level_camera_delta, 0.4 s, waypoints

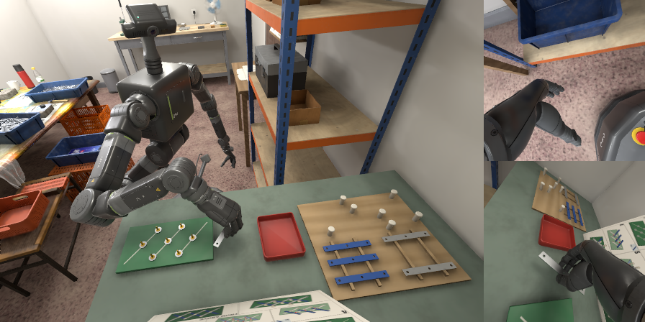R -72 559 372, 0 100 0, 95 0 -31, 12, tips 15 31 125, 21 60 126, 4 57 126, -13 55 122, -27 54 110. L -180 1124 1275, -38 84 -39, -72 -53 -44, 96, tips 15 12 123, 21 -106 124, 4 -106 125, -13 -107 122, -28 -104 102. Base. Camera 1472, -4 65 76, 100 6 0

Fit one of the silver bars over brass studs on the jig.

R501501501499500501488t500510497i500496499m500497499r500499500l500501500 L501501500500500500500 B450521432
